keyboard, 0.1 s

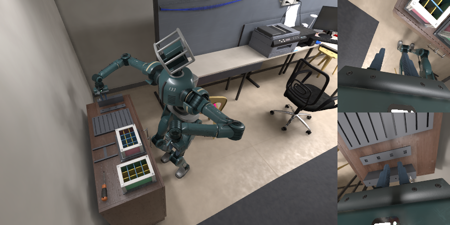R -557 1026 1148, 0 100 0, -93 0 -37, 20. L 28 897 558, 0 100 0, -67 0 75, 44. Base. Camera 1975, 0 72 69, 100 1 0

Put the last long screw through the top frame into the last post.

R> a17 w15
